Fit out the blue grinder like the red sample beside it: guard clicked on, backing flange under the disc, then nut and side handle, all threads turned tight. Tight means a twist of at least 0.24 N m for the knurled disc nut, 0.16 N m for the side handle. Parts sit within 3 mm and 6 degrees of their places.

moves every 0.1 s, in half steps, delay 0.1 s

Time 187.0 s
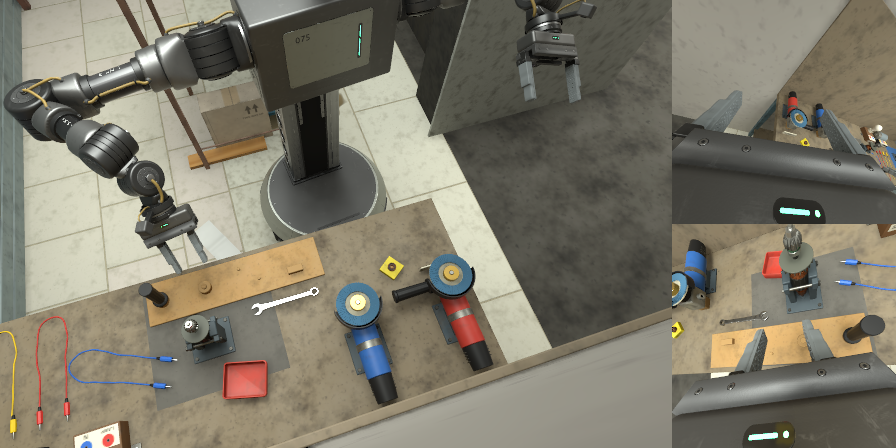C565 R416728330536570439410510458051e343682401 L609671397511537408408469476110e642662503

R382534497471476494500
R390546486472478496500
R403550483474482497500e510558570
R428542483480486497500e509536537
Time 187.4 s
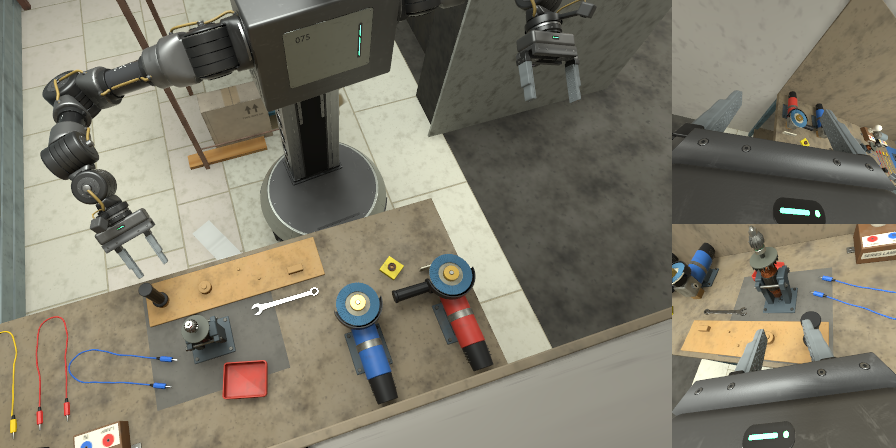C565 R393734328549556433418504443051e339707430 L609671397511537408408469476110e642662503

R453530489487492500500e506520519
R476518495494496500500
hold
hold
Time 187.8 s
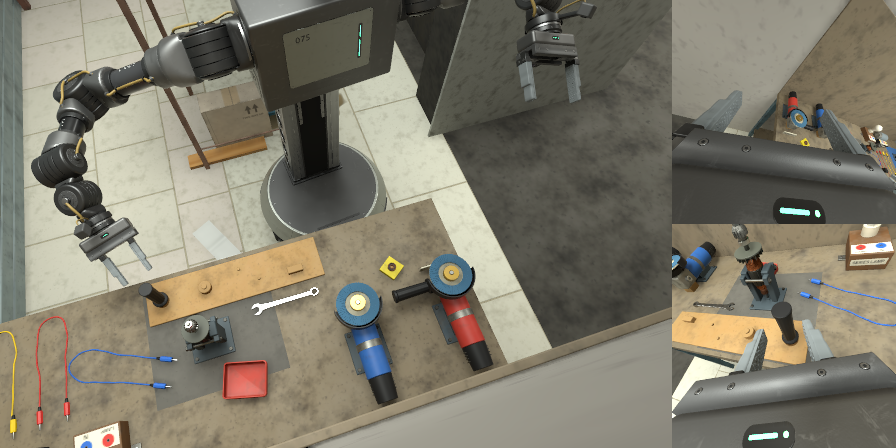C565 R385739327553550432421500439051e340712436 L609671397511537408408469476110e642662503

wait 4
R500502500
hold
R503510495
R507520490
